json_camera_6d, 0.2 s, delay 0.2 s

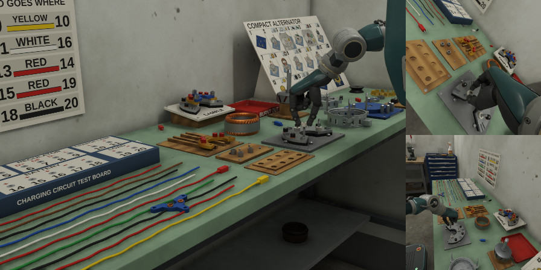R 264 -38 1269, 4 96 26, -94 -6 35, 4, tips 15 33 124, 16 60 126, 7 44 66, -10 42 59, -21 40 53. Base. Camera 368, -4 -96 -27
{"arm": {"position": [0.264, -0.038, 1.269], "rotation": [-0.352, 0.258, -0.900, -0.935, -0.058, 0.349], "gripper": 0.004, "thumb": [0.015, 0.033, 0.124], "index": [0.016, 0.060, 0.126], "middle": [0.007, 0.044, 0.066], "ring": [-0.010, 0.042, 0.059], "little": [-0.021, 0.040, 0.053]}, "base": [0.000, 0.000, 0.000]}

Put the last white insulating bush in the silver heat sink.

{"arm": {"position": [0.265, -0.032, 1.271], "rotation": [-0.352, 0.258, -0.900, -0.935, -0.058, 0.349], "gripper": 0.000, "thumb": [0.016, 0.040, 0.122], "index": [0.017, 0.053, 0.124], "middle": [0.007, 0.044, 0.066], "ring": [-0.010, 0.042, 0.058], "little": [-0.021, 0.041, 0.053]}, "base": [0.000, 0.000, 0.000]}
